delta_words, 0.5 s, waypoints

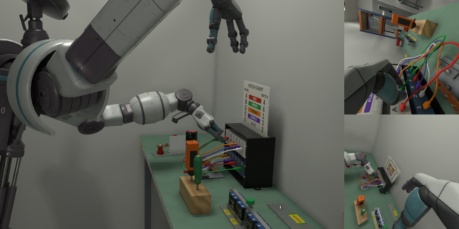R 162 14 1142, 0 100 0, 69 0 73, 119, tips 21 -14 152, 30 130 154, 6 130 155. L 226 425 1609, 71 70 8, -22 11 97, 0, tips 22 -45 153, 24 -73 155, 9 -55 79. Base. Camera 1470, 0 19 98, 100 -2 0

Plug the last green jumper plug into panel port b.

R right 0 tipaway 0 L right 4 down 1 away 1 tipaway 0t502486496i503515495m500500500
